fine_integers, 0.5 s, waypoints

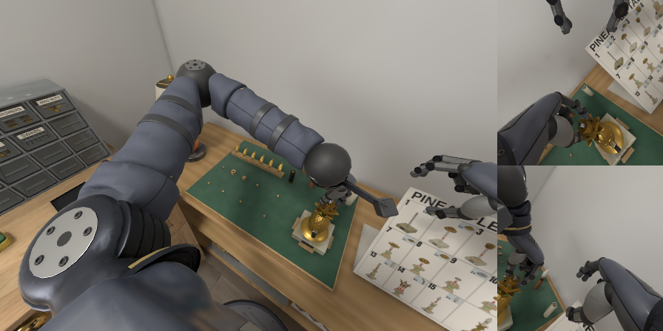R 504 -96 327, 36 36 -86, 61 61 50, 59, tips 15 10 125, 24 83 125, 7 84 125, -10 40 66, -22 39 59. L 458 44 208, 0 0 -100, -98 21 0, 4, tips -1 -34 124, 30 -60 126, 7 -44 70, -10 -42 62, -21 -41 56. Base. Camera 113 51 612, 55 44 -71, 63 -78 0
50384,-9565,32661,11006,26331,7152,5856,1546,976,12457,2366,8312,12545,661,8353,12549,-997,3996,6604,-2152,3908,5919,45834,4447,20815,-19677,24424,8,363,-64,-3361,12399,3014,-6017,12562,666,-4430,7006,-997,-4156,6242,-2131,-4080,5569,0,0,0

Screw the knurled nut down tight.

50404,-9534,32666,11007,26335,7145,5838,1559,1037,12454,2361,8257,12544,658,8301,12553,-1000,4001,6592,-2130,3909,5921,45892,4476,20741,-19675,24438,-1,1842,1677,-2394,12311,1404,-7034,12463,663,-4430,7017,-1004,-4154,6210,-2140,-4084,5520,7,0,0
